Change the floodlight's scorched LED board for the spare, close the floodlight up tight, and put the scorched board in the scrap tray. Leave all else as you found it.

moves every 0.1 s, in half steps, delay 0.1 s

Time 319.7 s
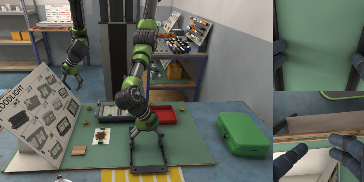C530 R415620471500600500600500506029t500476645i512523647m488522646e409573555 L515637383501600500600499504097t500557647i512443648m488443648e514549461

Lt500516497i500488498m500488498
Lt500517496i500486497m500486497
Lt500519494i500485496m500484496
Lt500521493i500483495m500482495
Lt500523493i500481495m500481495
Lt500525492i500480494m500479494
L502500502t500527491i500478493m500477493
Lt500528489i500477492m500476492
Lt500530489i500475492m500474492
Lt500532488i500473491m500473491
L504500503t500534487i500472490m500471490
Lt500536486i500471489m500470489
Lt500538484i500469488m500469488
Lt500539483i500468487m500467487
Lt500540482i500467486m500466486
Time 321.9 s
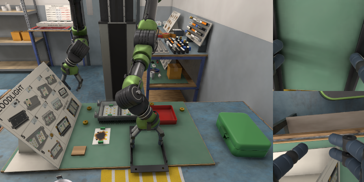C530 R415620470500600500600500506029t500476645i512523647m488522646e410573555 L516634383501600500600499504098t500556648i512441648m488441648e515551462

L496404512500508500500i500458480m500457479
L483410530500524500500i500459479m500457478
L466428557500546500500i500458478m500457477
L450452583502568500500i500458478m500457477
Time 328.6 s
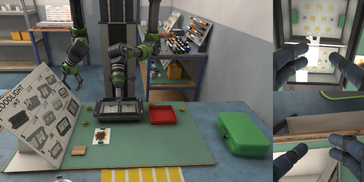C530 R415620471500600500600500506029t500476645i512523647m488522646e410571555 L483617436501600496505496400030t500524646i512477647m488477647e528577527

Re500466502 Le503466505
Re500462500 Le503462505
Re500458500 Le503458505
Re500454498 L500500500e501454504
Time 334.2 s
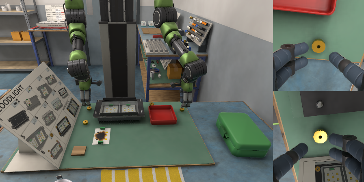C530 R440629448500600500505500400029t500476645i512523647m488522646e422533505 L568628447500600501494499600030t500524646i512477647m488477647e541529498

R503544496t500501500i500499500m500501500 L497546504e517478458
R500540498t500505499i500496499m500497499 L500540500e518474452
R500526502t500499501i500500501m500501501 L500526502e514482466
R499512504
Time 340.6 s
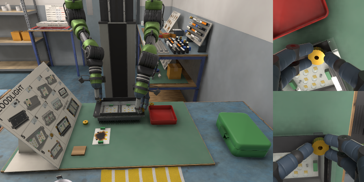C530 R455623447499600507486493599014t500484644i512516646m488515646e414534530 L511623425504600506456507410015t500516645i512484646m488484646e527533517

R497498504496570499500 L501498506498570502500
R497498506496600501500 L503498507497600504500
R497498506496620501500 L503498507497620504500
R497498506495634503500 L503498507497636506500i500510496m500511495
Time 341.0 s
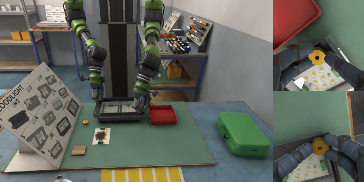C530 R455623447501600506519494598015t500484644i512516646m488515646e414534529 L511623425505600505430507429015t500517645i512485646m488485646e527533515

R499498506495644505500 L501498506499644506500
R499498504497646508500 L501498504501646506500
R499498504499646506500 L503498505503646507500
R501498504501646506500 L503498505503648507500
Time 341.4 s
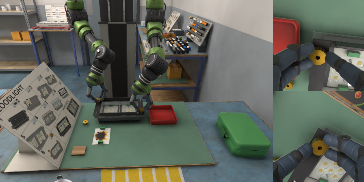C530 R454623447503600501586497552015t500483644i512516646m488515646e420534520 L511623426504600499400504504015t500517645i512486646m488486646e528531504

R501498504501646504500 L503498505503648505500
R501498504503646505500 L504498503504648503500
R501498504504646503500 L504498503504646501500
R504498503502646500500 L504498503502646498500
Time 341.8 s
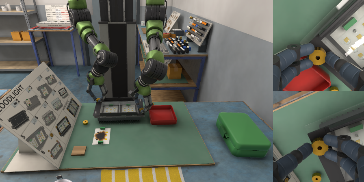C530 R454623448501600499594499466015t500483644i512516646m488515646e427532509 L511623426500600498440502580015t500517645i512486646m488486645e526525489

R504498503502646500500 L504496503502646498500
R502498502500644500500 L504498503500648498500
R502498502500644500500 L504498503500648498500
R502498500500646498500 L504498503500646498500
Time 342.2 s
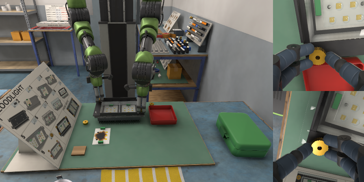C530 R454623448500600499533500406015t500483645i512515646m488515646e427531503 L511623426499600499524501597015t500517645i512485646m488486645e521522482

R502498500500646498500 L502498500500646498500
R502498500500646498500 L502498500500644498500
R502498500500646500500 L502498500498646498500
R502498500500646500500 L502498500498646498500
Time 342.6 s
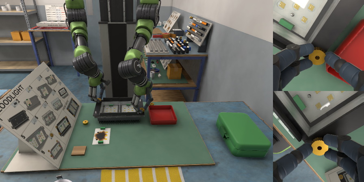C530 R455623448500600500448500414015t500483645i512515646m488515646e423533509 L512623426498600500591501542015t500517645i512485646m488485645e518526491

R502498500500646498500 L500498502498646498500
R500498500498646498500 L500498502498644498500
R500498500498646500500 L500498502498644500500
R500498500498640500500 L500498502498640500500
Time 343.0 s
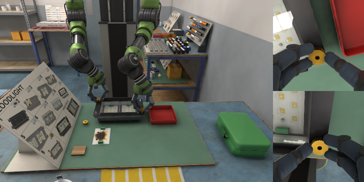C530 R455623448500600500401500486015t500483645i512515646m488515646e418534523 L512623426499600501590501456015t500517645i512485646m488485645e521531507

R498498500498622500500 L500498502498624500500
R498498502498604500500 L499498504498606500500
R498498502498590500500 L499498504500590502500
R500498502498560500500 L502498502500560502500
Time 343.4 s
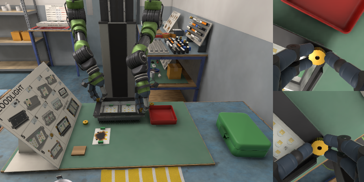C530 R455623447500600501420499560015t500483645i512515646m488515646e415533533 L512623425501600501533501406015t500517645i512485646m488485645e526533518

hold
R500498502498508502500
hold
hold
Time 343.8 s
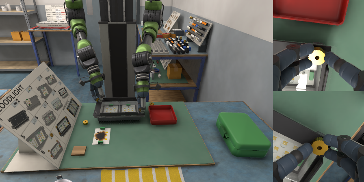C530 R455623447501600500439500579015t500483645i512515646m488515646e413533535 L512623425501600500507500400015t500517645i512485646m488485645e527534521

hold
R500494502t500510496i500492497m500492497 L499494504t500489496i500508497m500508497
R500490502500498500500t500504499i500497499m500497499 L499490504500496500500t500496499i500503499m500503499
R500482502500484500500t500499500i500501500m500501500 L499482504500484500500t500501500i500499500m500499500
R500476502500466500500t500498500i500502500m500502500 L499476504500466502500t500502500i500498500m500498500
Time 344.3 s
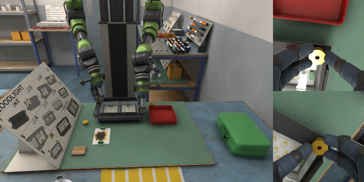C530 R455623447500600500438500579016t500483645i512516646m488515646e413533535 L512623425501600500507500400016t500517645i512485646m488484646e527534521

R499476504500438500500t500497500i500503500m500503500 L499478504502436502500t500503500i500497500m500497500
R499486504500414500500t500497500m500504500 L501488504502412500500t500504500i500496500
R500492500500392500500i500503500m500504500 L500492500500392500500i500496500m500497500
R502496498500376498500t500498500 L500496498500376500500t500502500
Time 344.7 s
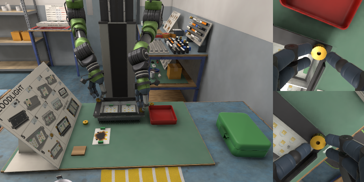C530 R455619448499600500417499555021t500480645i512518646m488518646e415533534 L512619426500600501538501408022t500520646i512482646m488481646e526533520

R502498498500366498500i500502500 L500498500500364500500i500498501m500498501
R500498502500360498500i500502501 L500498500500360498500t500501500
R499498504500358500500m500501501 L500498502500358498500
R499498504502358500500 L499498504500358498500
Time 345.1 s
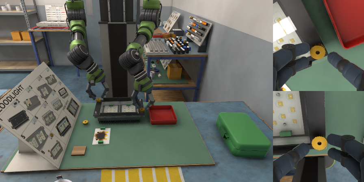C530 R455619447500600499402500481025t500478645i512521646m488521646e418534524 L512619426499600500592501462026t500522645i512479647m488479647e522532509

R499498504502358500500m500501500 L501498504502358500500
R500498502502358500500 L501498504502358500500
R499500504502358502500 L499498504502358500500
R500500502502358502500 L499498504502358500500
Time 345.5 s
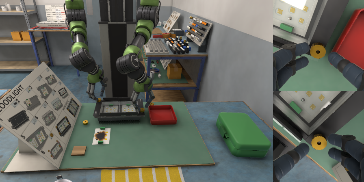C530 R455619448501600499451500413027t500478645i512522647m488521646e422533511 L512619426500600499589501545027t500522645i512479647m488478647e518527494

R499498504502358502500 L499496504502358502500
R500498502502358500500 L501496504502358502500
R499498504500358500500 L499496504502358502500
R500498502500358500500 L499498504500358500500
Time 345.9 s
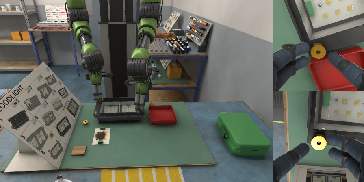C530 R454619448501600500535500406027t500478645i512522647m488522646e427532505 L511619426500600499523501597027t500523645i512479647m488478647e521523485

R500498502500358502500 L500498502500358500500
R500498502500358502500 L500498502500358502500
R498498502500358502500 L500498502500358502500
R498498502500358502500 L497498504500358502500
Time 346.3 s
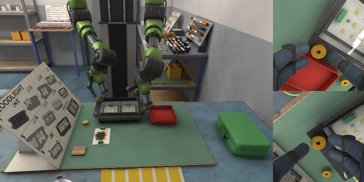C530 R455619448501600500594499466027t500478645i512522647m488522646e427533510 L512619426501600499441501581027t500523645i512479647m488478647e526526490

R498498502500358502500 L497498504500358502500
R498500502500358500500 L500498502500358502500
R500500502498358500500 L500500502500358500500
R500500502498358498500 L500500502498358500500
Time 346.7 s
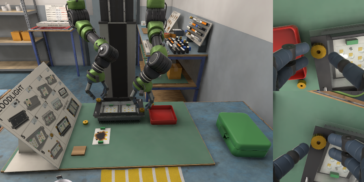C530 R455619447500600501587500550027t500478645i512522647m488522646e420534520 L511619426501600500400501507027t500523645i512479647m488478647e529531505

R500500502498366498500 L500500502498364500500
R500502502498378498500 L500500500496378499500
R500504502498390498500 L500502500496390499500
R500510500498418498500 L498510500496418499500
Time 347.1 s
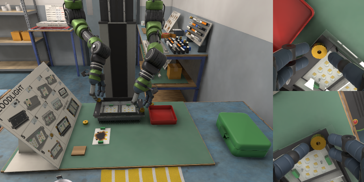C530 R455619448499600501522499597027t500478645i512522647m488522646e413533531 L512619426500600501427501431027t500523645i512479647m488478647e528533518

R500518498496454499500 L498520500498454500500
R500520500 L500522500
L500514502
hold
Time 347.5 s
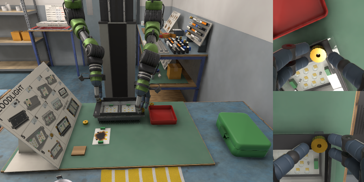C530 R455622447500600500486500599027t500478645i512522647m488522646e412533534 L512622426500600501456501410027t500523645i512479647m488478647e528534521

hold
Ri500499500 Lt500499500i500501500m500502500
Rt500504501i500495500m500496501 Lt500495500i500506500m500506500
hold
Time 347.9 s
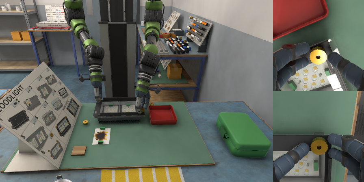C530 R455623447500600499486500599027t500478645i512522647m488522646e412533534 L511623426501600500456501410027t500522645i512479647m488479647e528534521

Rt500504500i500495500m500495500 Lt500495500i500506500m500505500
Rt500501499i500499499m500499499 Lt500498499i500501499m500502499
R500500502t500505498i500497499m500496499 Lt500493497i500504498m500505498
Rt500511496i500492497m500493497 Lt500487494i500509496m500509496
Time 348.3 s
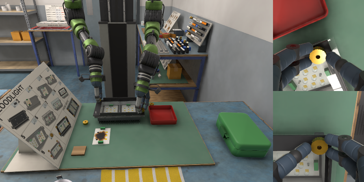C530 R455623447500600500486500599019t500481645i512517646m488518646e412533534 L511623426501600501456501410018t500519645i512484646m488484647e528534521

Rt500516494i500488496m500488496 Lt500485494i500511496m500510496
Lt500485494i500511496m500511496
R499498504502522500500i500488496m500489496 L501498504500520500500
R499498504502554500500 L501498504500554500500
R497500504500582500500 L500498502500584500500
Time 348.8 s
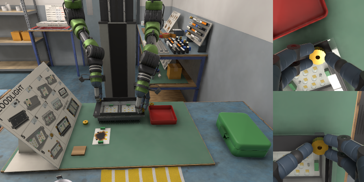C530 R455623447500600500489500599015t500483645i512516646m488515646e412533533 L511623426501600501454501411015t500518645i512486646m488485646e528534520

R497500504500606500500i500489496 L500498502500608500500
R499498504498626502500 L500498502500626502500
R499498504500640502500 L502498502500640502500
R499498504500646502500 L502498502500646502500
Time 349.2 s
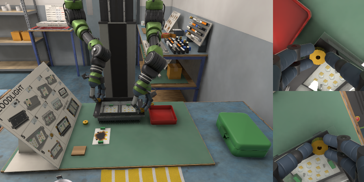C530 R454623447501600501546499589015t500483645i512515646m488515646e415534527 L511623426502600500413502451015t500518645i512486646m488486646e528533514

R499498504500646502500 L501498504502648502500
R499498504502646502500 L501498504502646502500
R501498504502646502500 L502498502502646500500
R501498504502646500500 L502498502502646500500
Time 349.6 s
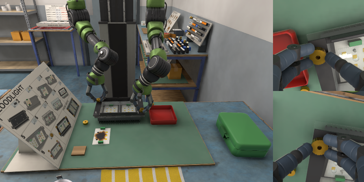C530 R454623447501600499598499521015t500483645i512515646m488515646e424533516 L511623426501600499407501537015t500518645i512486646m488486646e528529498

R501498504502646500500 L502498502502648500500
R501498504502646500500 L504498503502648500500
R502498502502646500500 L504498503502648498500
R502498502502644500500 L504498503502646498500
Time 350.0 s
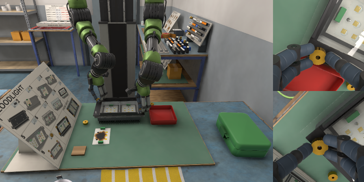C530 R454623448500600499578499437015t500483645i512515646m488515646e428532506 L511623426499600498470501595015t500518645i512486646m488486646e524523484

R502498502500644500500 L504498503500646498500
R502498502500644500500 L504498501500646498500
R502498502500646500500 L502498500500646498500
R502498500500646500500 L502498500500646498500
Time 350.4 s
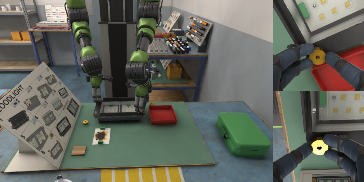C530 R454623448500600499501499400015t500483645i512515646m488515646e426532504 L512623426498600499555502584015t500517644i512486646m488485646e519523484

R502498500500646500500 L502498500500646498500
R502498500500646498500 L502498500498646498500
R502498500498646498500 L502498500498646498500
R500498500498646500500 L502498500498646500500
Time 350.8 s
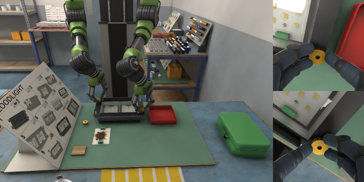C530 R455623448499600500423500436015t500483645i512515646m488515646e421533514 L512623426499600501599501510015t500517644i512485646m488485646e519528497

R500500500500646500500 L500498500498644500500
R500500500500644500500 L500498500498644500500
R500498500498632500500 L500498502498632500500
R498498502496614499500 L500498502498614500500
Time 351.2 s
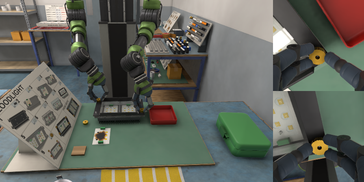C530 R455623448499600501402499519015t500483645i512515646m488515646e417534527 L512623426499600502571502430015t500517644i512485646m488485646e524533513

R498500502496600499500 L500498502498600500500
R500498502498576500500 L500498502498576500500
R500498502498544500500 L500498502498544502500
hold
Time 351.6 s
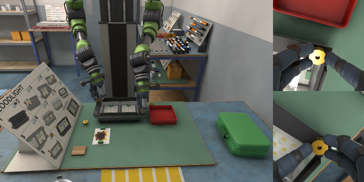C530 R455623447500600501433500574015t500483645i512515646m488515646e414533534 L512623425501600501515501401015t500517644i512485646m488485646e527534520

Lt500488496i500508497m500510496
L500498502500500500500t500491497i500506498m500508497
hold
hold
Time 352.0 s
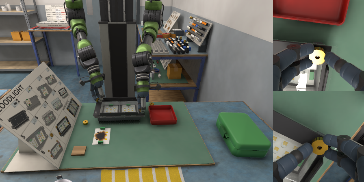C530 R455623447500600500439500579015t500483645i512515646m488515646e413533535 L512623425500600501507501400015t500517645i512485646m488485646e527534521

hold
R500494502t500507497i500494498m500495498 L500494502t500495499i500503499m500504499
R500490502500498500500t500501500i500499500m500499500 L499490504500498500500t500499500i500501500m500501500
R500482502500484500500t500499500i500501500m500502500 L501482504500484500500t500501500i500499500m500499500
R500478502500466500500t500498500i500503500m500503500 L501478504500466500500t500502500i500497500m500497500
